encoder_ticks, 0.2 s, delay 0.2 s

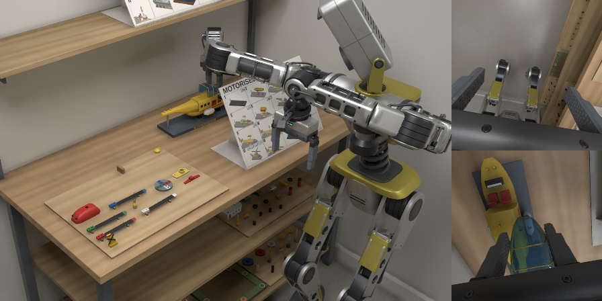R joints 109 51 85 84 77 81 49, 24 -681 146, 0 1 -100, 7 100 1, 48. L joints 119 13 -90 85 117 -98 74, 403 2 322, 0 0 -100, 0 -100 0, 110. Torso joints 384. Base. Camera 1505 817 1200, -61 -59 -54, -70 71 2
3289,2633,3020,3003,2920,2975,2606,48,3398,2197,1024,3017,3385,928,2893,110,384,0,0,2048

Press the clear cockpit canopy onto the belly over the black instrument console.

3322,2802,2961,2860,2940,2990,2579,38,3398,2196,1024,3016,3385,927,2893,110,384,0,0,2048
